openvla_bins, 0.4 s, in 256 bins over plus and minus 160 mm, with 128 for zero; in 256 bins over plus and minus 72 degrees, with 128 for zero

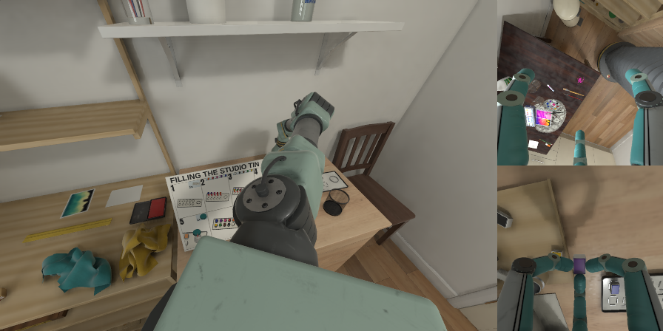R 159 6 932, -4 73 69, 92 29 -26, 19, tips 0 -20 133, 15 9 132, -13 7 132. L -466 402 -122, 0 74 67, 27 -65 71, 142, tips 0 82 147, 71 -41 147, -71 -41 147. Base. Head -74 42. Camera 683, 0 -74 -67

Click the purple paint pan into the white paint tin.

191 153 106 131 120 126 8 128 128 128 128 128 128 128 128 128 128 128 128 128 128 128 255 128 128 128 128 128 128 128 128 128 128 128 128 128 128
